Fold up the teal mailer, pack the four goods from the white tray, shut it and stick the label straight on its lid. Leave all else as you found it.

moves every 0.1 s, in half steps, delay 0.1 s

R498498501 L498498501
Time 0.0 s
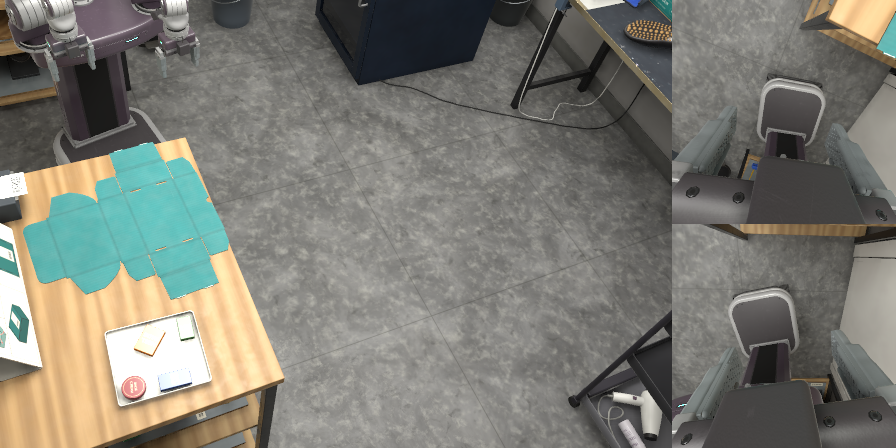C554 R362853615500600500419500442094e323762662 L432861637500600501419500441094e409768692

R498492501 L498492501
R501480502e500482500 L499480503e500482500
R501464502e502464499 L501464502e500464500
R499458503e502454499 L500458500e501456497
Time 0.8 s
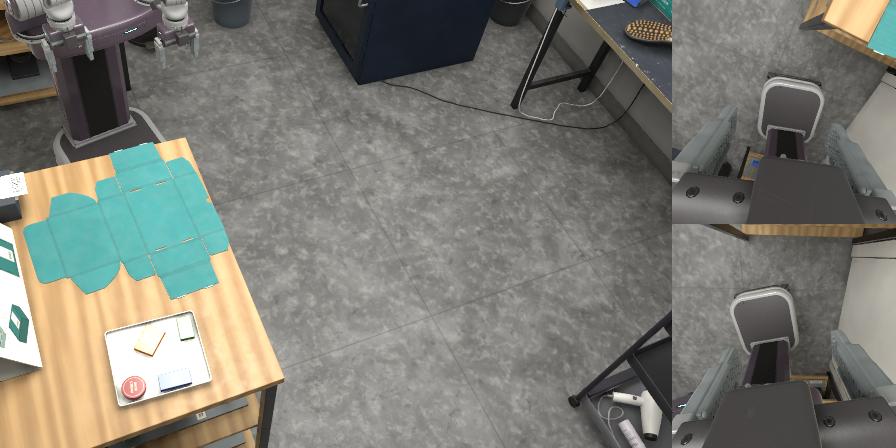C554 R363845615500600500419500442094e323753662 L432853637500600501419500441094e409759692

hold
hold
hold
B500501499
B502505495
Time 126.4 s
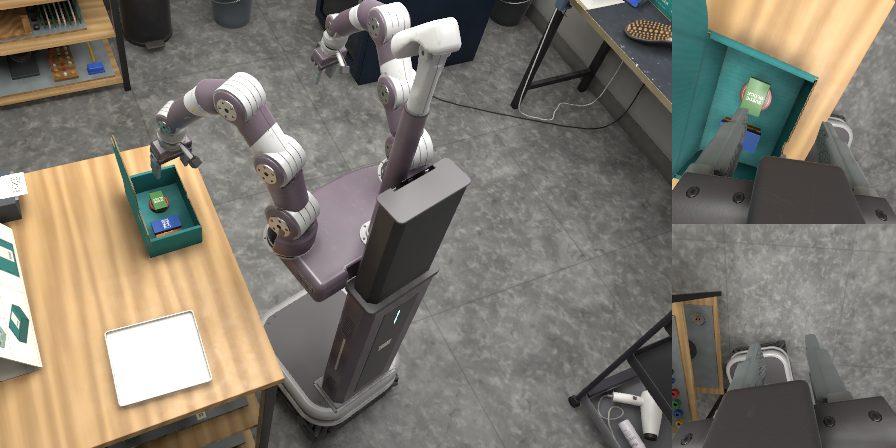C554 R537866650490599514579500562044e569765593 L437866547490599513579500562073e485760512

R502446499e501454497 L501446497e503454498
R502452499e500458500 L503452498e500456500
R502460499e499460503 L502460499e497460502
R502458499e499460503 L502460499e497460502
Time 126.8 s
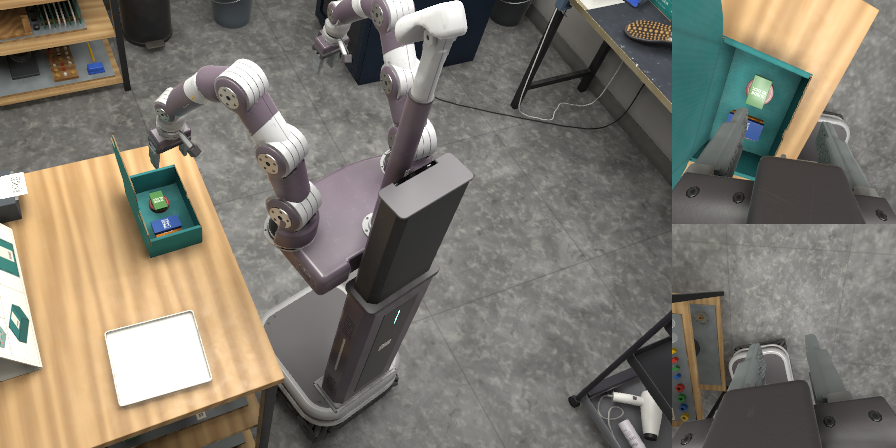C554 R537855650490599514579500562044e570755592 L437855546490599513579500562073e486750512

R502458499e499460503 L502458499e498460501
R502466499e496462505 L502466499e495464503
R501482497e495476508 L502480499e491478505
hold
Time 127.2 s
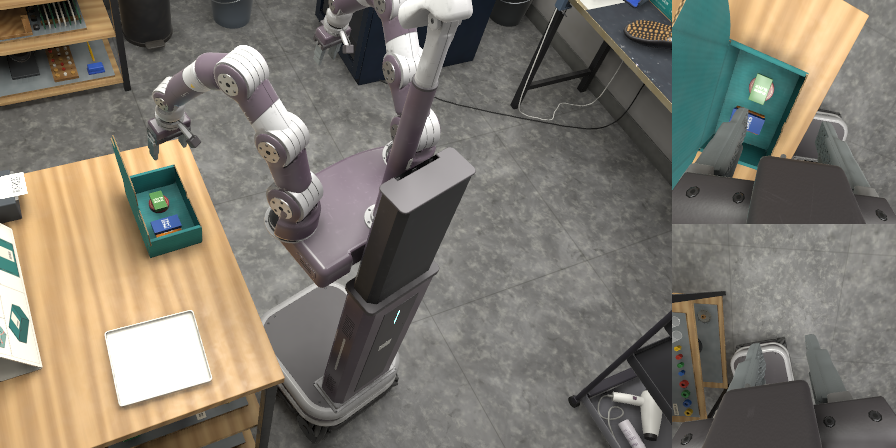C554 R537847650490599514579500562044e570747593 L437847546490599513579500562073e485742512

hold
hold
hold
hold
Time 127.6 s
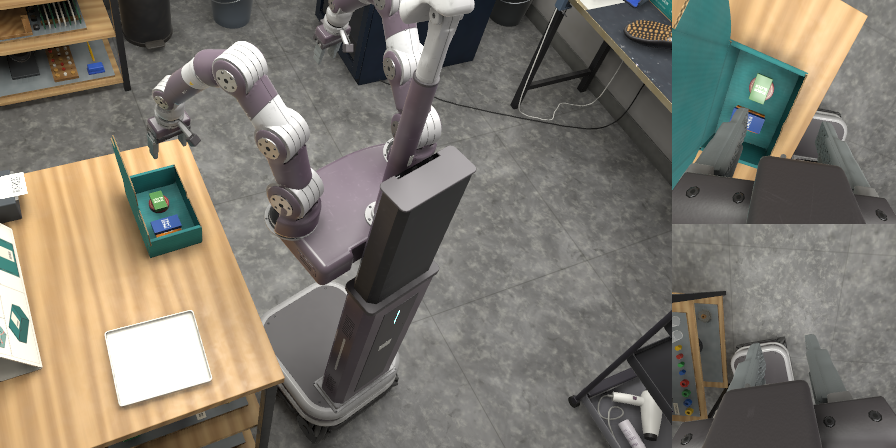C554 R537847650490599514579500562044e569746593 L437847547490599513579500562073e485741512

B501498504
B502495511
B505491521
B507487531
